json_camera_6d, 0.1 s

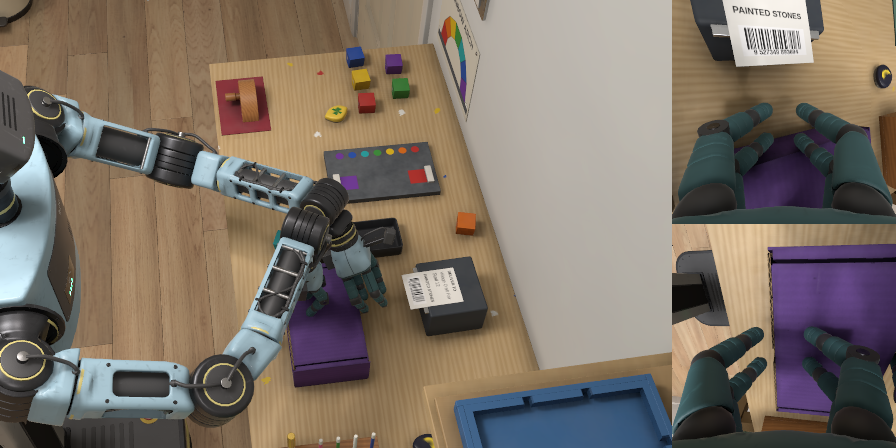R -77 144 1643, -12 60 79, 98 -5 19, 39, tips 18 -28 131, 19 28 131, -19 28 131, -19 -27 131. L 67 135 1674, 40 78 49, -1 53 -85, 22, tips 19 19 131, 19 -19 131, -19 -19 132, -19 19 131. Base. Camera 1492, 2 -59 -80
{"right": {"position": [-0.077, 0.144, 1.643], "rotation": [-0.153, -0.798, 0.583, 0.981, -0.050, 0.188], "gripper": 0.039, "thumb": [0.018, -0.028, 0.131], "index": [0.019, 0.028, 0.131], "middle": [-0.019, 0.028, 0.131], "ring": [-0.019, -0.027, 0.131]}, "left": {"position": [0.067, 0.135, 1.674], "rotation": [0.917, -0.334, -0.217, -0.005, 0.535, -0.845], "gripper": 0.022, "thumb": [0.019, 0.019, 0.131], "index": [0.019, -0.019, 0.131], "middle": [-0.019, -0.019, 0.132], "ring": [-0.019, 0.019, 0.131]}, "base": [0.000, 0.000, 0.000]}

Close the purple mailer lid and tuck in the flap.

{"right": {"position": [-0.077, 0.144, 1.645], "rotation": [-0.154, -0.799, 0.582, 0.980, -0.050, 0.191], "gripper": 0.041, "thumb": [0.018, -0.028, 0.131], "index": [0.019, 0.029, 0.132], "middle": [-0.019, 0.030, 0.132], "ring": [-0.019, -0.027, 0.131]}, "left": {"position": [0.067, 0.135, 1.675], "rotation": [0.917, -0.336, -0.216, -0.003, 0.534, -0.846], "gripper": 0.022, "thumb": [0.019, 0.020, 0.131], "index": [0.019, -0.019, 0.131], "middle": [-0.019, -0.019, 0.132], "ring": [-0.019, 0.019, 0.131]}, "base": [0.000, 0.000, 0.000]}
